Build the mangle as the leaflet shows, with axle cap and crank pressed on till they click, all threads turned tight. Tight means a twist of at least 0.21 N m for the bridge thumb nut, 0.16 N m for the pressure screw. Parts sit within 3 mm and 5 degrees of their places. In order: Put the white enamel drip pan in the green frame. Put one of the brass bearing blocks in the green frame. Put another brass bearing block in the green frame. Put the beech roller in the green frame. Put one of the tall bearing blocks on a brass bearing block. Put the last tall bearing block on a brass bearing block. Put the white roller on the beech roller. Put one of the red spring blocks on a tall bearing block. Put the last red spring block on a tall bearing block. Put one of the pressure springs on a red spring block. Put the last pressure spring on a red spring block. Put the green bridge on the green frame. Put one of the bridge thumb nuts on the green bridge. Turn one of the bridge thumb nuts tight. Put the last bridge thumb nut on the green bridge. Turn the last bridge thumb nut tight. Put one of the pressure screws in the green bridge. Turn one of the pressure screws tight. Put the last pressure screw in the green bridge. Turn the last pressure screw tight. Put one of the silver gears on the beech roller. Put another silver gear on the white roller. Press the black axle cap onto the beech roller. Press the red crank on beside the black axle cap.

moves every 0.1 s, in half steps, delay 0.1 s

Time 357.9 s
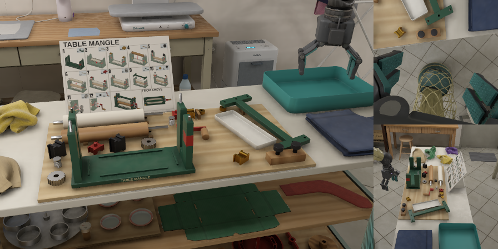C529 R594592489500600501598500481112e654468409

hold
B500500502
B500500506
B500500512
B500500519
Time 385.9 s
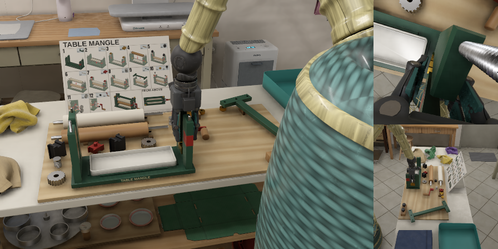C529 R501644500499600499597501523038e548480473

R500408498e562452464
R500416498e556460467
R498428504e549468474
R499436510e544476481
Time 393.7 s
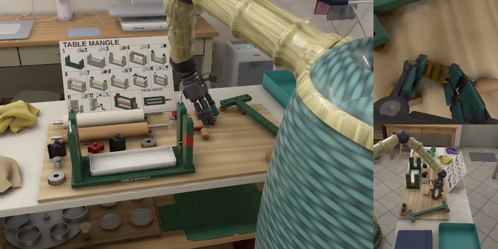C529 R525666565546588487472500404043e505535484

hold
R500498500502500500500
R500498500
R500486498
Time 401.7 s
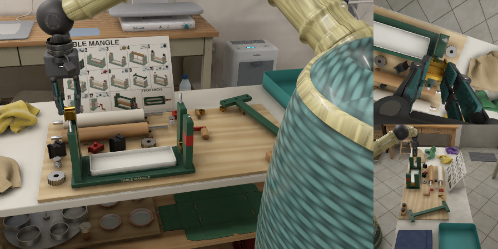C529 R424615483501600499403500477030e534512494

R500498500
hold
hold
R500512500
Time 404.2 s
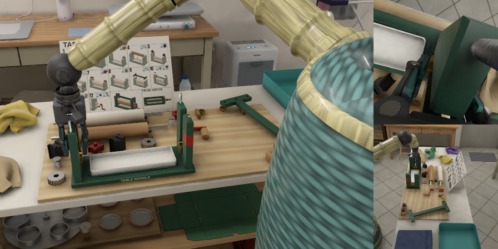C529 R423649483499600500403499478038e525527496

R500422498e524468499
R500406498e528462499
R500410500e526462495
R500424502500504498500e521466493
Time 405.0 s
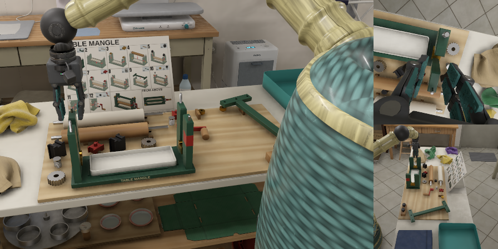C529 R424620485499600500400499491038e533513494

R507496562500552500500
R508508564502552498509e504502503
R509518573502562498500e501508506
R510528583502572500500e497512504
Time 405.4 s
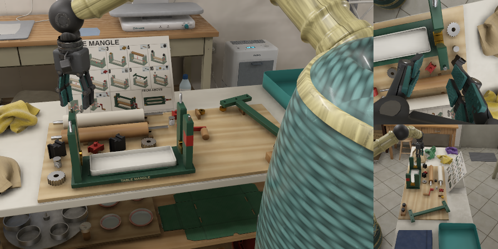C529 R425618498500600500404500529061e535512495

R512536587502576500500e493516505
R512538585502576500500
R510540583502576500500
R509542575502572500500
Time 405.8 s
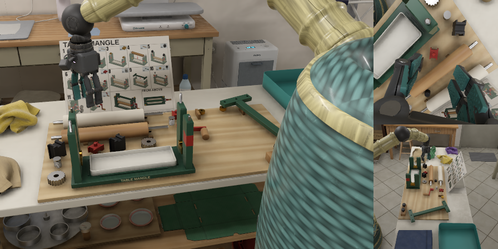C529 R428625517500600500435500576061e534515496

R507534562502558500500
R505522544502542502500
R505510522502522502500
hold
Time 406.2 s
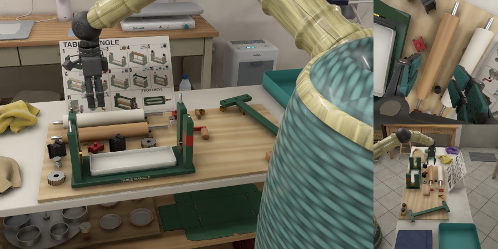C529 R430633531500600500475500597061e530520496

R500498498
hold
hold
hold
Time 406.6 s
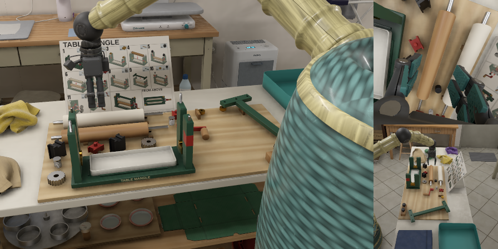C529 R430634532500600501478499597061e530520496

R500498496
hold
hold
hold
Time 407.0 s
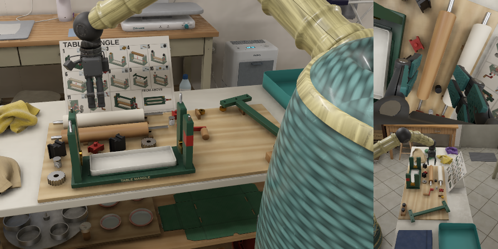C529 R430633532500600501478499597061e530520496

R508520501500500500509
R518542502e508520515
R527562505498500500500
R531572506
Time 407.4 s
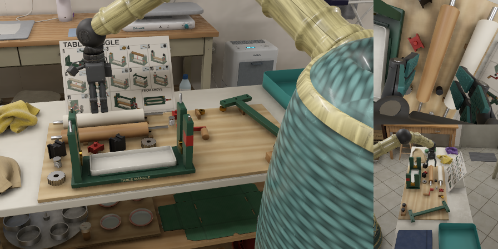C529 R432640532500600501478499597070e531522497

R525574505
R514564500
R508560499
R504558500
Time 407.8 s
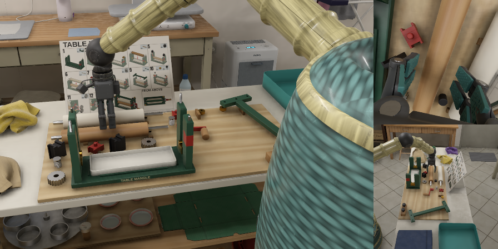C529 R437655533500600500477500597070e531528501

R500552500
R498540498
R500522498
hold
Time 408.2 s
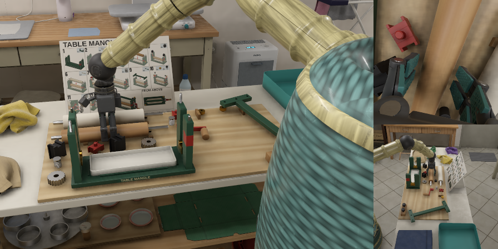C529 R437666533500600500477500597070e527535501

R500498498
R500498498500500500471
hold
hold
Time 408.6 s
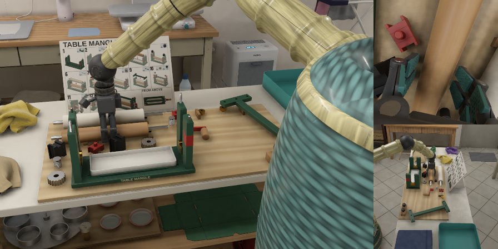C529 R437666533500600500477500597062e527535501

hold
hold
hold
R500480500e513492505
R503458496
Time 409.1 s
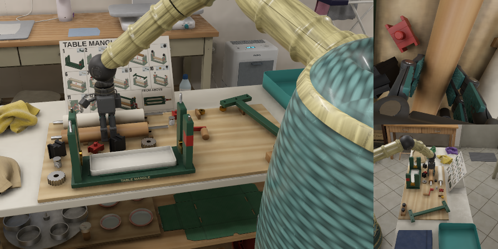C529 R437666533500600500477500597049e527535501

R508428485
R517404472
R522394463
R527396456
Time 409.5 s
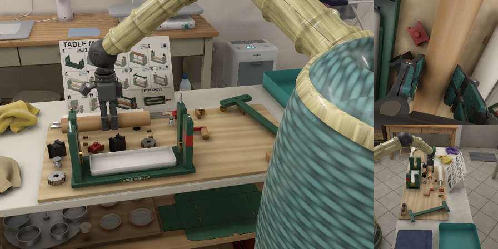C529 R440651529500600500477500597049e532526500

R531402454e551428486
R531404454
R531402454
R531404452
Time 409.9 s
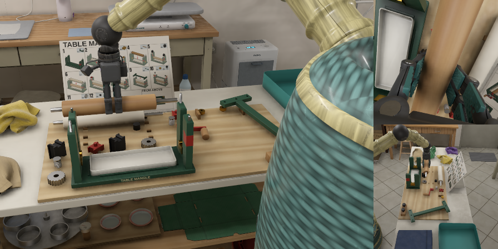C529 R446631520499600500477500597049e543509497

R531410452
R529424454
R529450454e537466486
R531476452498502498500
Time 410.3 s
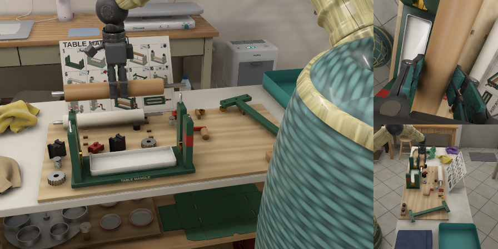C529 R453614510499600500477500597049e553496491

R534492450
R536496447500500500500
R538504443
R534512446
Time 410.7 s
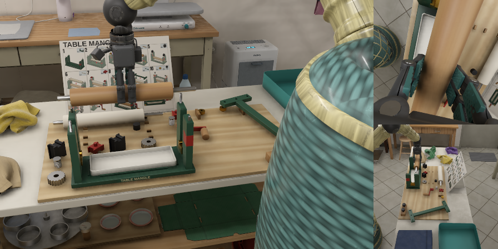C529 R460614499500600500478500598049e558490488

R524524463e500496498
R514536480e491510507
R507554491e477522511
R502570496
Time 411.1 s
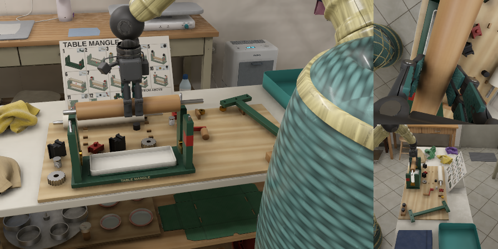C529 R465622492500600500478500598049e558488487

R502582498
R502586498
R502574498
R500550498e471528510
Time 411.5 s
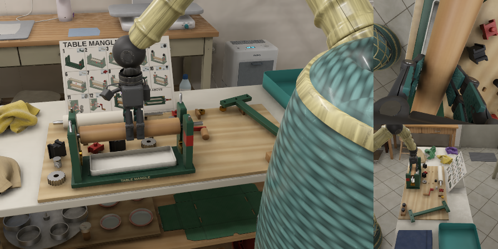C529 R465641492500600499478501598049e549496489

R500520498
hold
R502492498
hold
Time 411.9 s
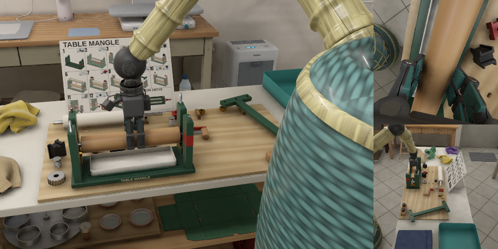C529 R465647492500600500478500598049e544499490

R500496498
R500504500
R500514500
R500520498
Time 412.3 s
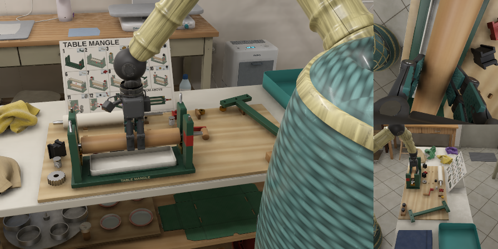C529 R465648492500600500478501598049e544500490

R500522498
R502520500
R502514500
R500504498
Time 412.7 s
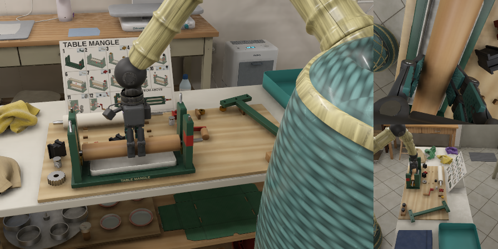C529 R465654492500600499478501598049e540503491

R500498498
hold
hold
R502500498500500500513
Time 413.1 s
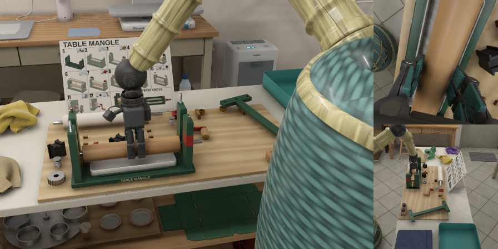C529 R465655492500600500478500598049e540503491

hold
hold
R500500500
R500488500
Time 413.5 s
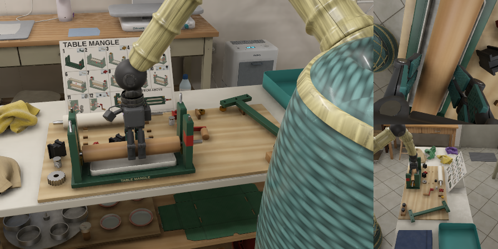C529 R465655492500600500478500598062e539503491

R500464500
R498448500500504500500
R496446502502512500500e525472491
R486454514502528500500e510478487
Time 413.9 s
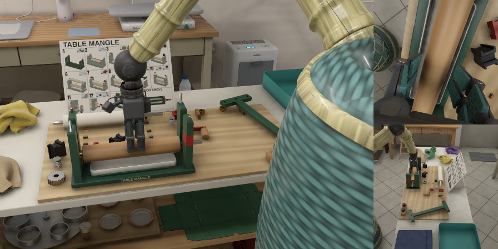C529 R465647492500600500480500598062e543500490

R468466532500550500500
R453478544500568500494
R441488549500576500500
R433494548502578500488e439514475
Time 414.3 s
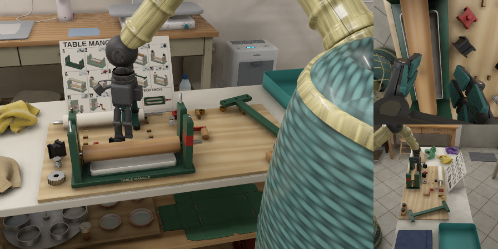C529 R457640500500600500521500598058e541497486

R429498545502580500500
R426500539502580500496
R423502533502580502500
R420502524502580502500
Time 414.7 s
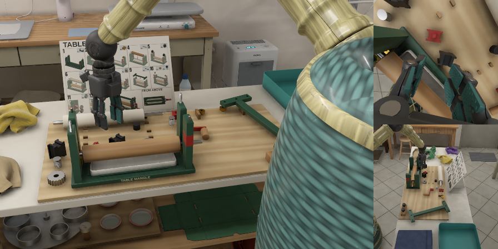C529 R441640509501600500573500568046e526501480

R420502518502580500500e425532459
R417502510502580500500e426536456
R418504504502580502500
R417504496502578502500
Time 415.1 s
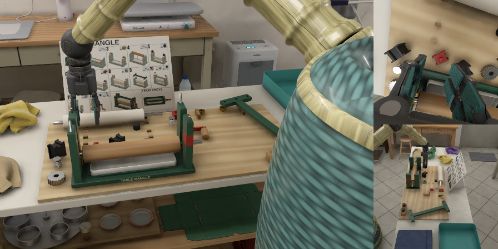C529 R423641513501600500599499513046e509508471

R418502492502578502500
R430502488502568502500
R448500488502550502500
R471500491500532500500
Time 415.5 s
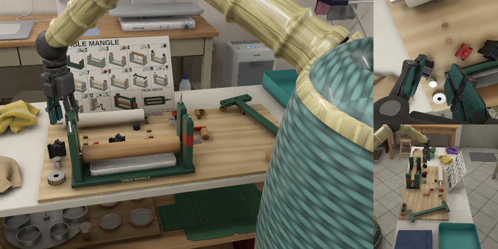C529 R407641511501600500592500460046e494517460

R490500497
hold
R500498500
hold
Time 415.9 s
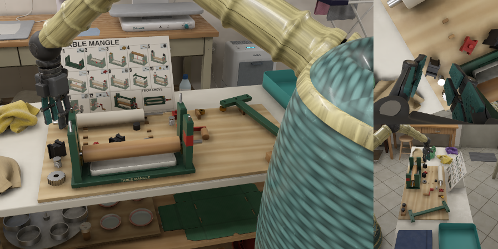C529 R405642510501600500587499451046e491520457

hold
R494520487502502502500
R487542473
R486558469500502502500
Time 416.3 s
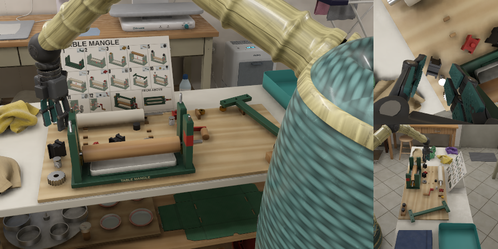C529 R404644508500600501587500451046e490520457

R489562477e484534504
R495556489
R500546498
R500524500
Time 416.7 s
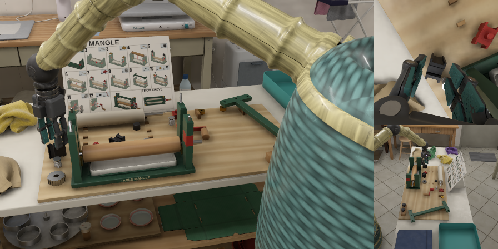C529 R402657504499600500587501450046e487527456

hold
R500498500
R500498500500500500478
hold
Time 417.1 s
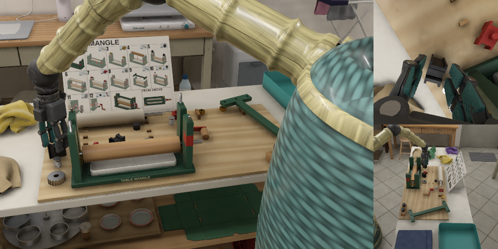C529 R402659504499600501587501450045e486529457

hold
hold
hold
hold
R500480498500498500490
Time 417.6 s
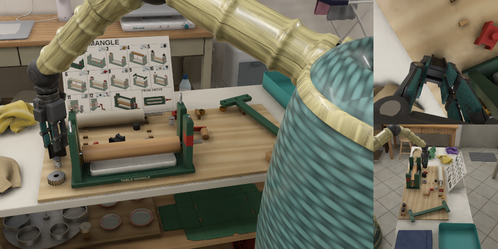C529 R401659504499600500587501450030e486530457

R502458498500494500500
R507430493500484500500
R513416488500476500500
R512416486500476500500
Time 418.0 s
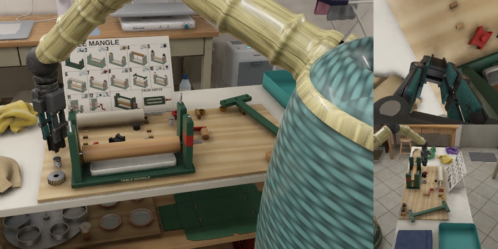C529 R402648504499600501591501458029e488523456

R512428484500478498500
R514432486500478498500
R514428486498478500500e536448502
R520414482498474500500e544442501
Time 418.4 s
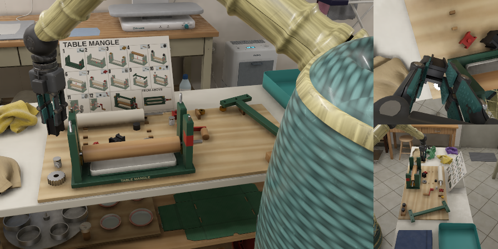C529 R405632500499600501597501474029e495510454

R521408477500472500500e546438495
R519420478500476498500
R518436480500480498500
R521444477500480500500
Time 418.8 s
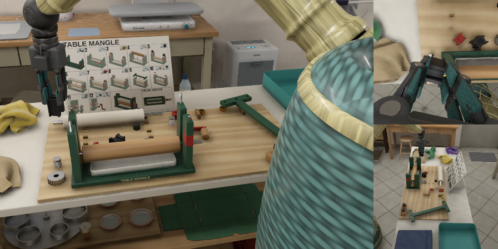C529 R409616496499600501600501491029e504498453

R529444470498478500500
R538456461498480498500
R541478459500482498500
R539502459500482500500
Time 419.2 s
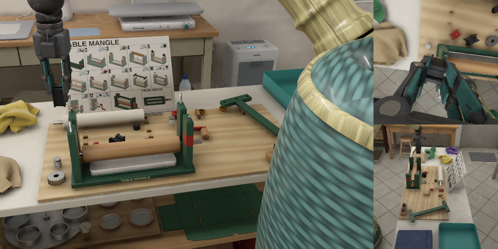C529 R417604489499600500600501508029e513487450

R536516461500482500500
R527528475500486498500e511496509
R514534486500490498500e502508514
R503524496498494500500e497508508
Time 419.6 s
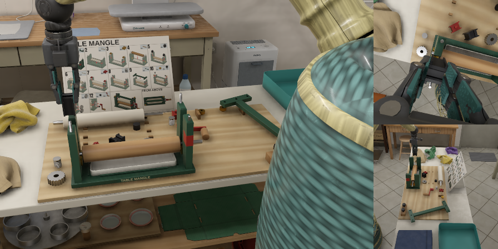C529 R423607482499600501598501520029e518483449

R500508498e498502502
hold
hold
R500516500
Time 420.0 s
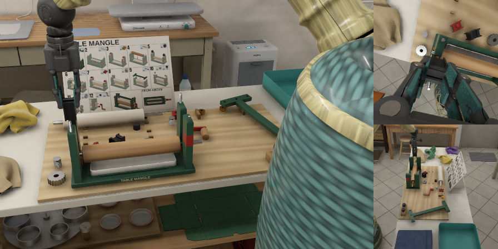C529 R424610482499600500598501522029e517484450

R500532500502498498500
R500544498
R500552498
R502566500
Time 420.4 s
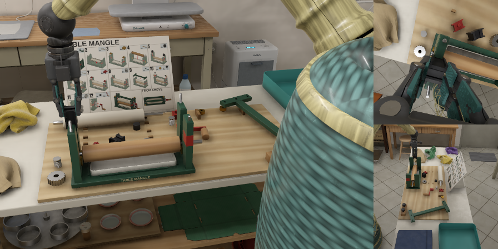C529 R424618482500600500597500523029e514486451

R500580500
R500582500e470542520
R500574500
R502552500
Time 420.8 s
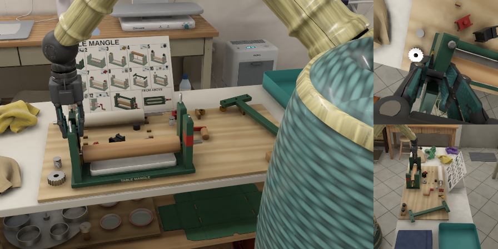C529 R424635482500600500597500523029e508494453

R502532498
R502514498
hold
R500500500500500500500
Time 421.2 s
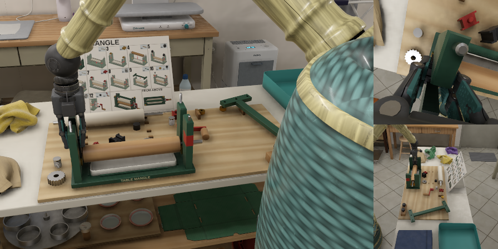C529 R424641482499600500597501523029e504499455

hold
R500500500500500500510
R500500498500500500508
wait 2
R500494500
